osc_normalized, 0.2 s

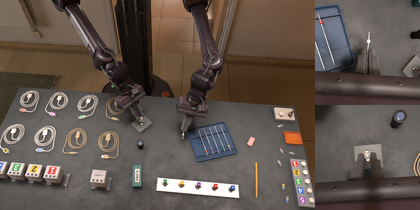R 453 165 800, 29 41 -87, 81 -58 0, 11. L 483 354 818, 44 -17 -88, 9 -97 23, 1. Camera 1034 361 1749, -56 -12 -82, -20 98 -1

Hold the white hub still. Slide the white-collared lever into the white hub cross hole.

[0.000, 0.000, 0.000, 0.000, 0.000, 0.000, 1.00, -0.082, -0.132, -0.006, -0.135, 0.021, -0.180, 1.00]
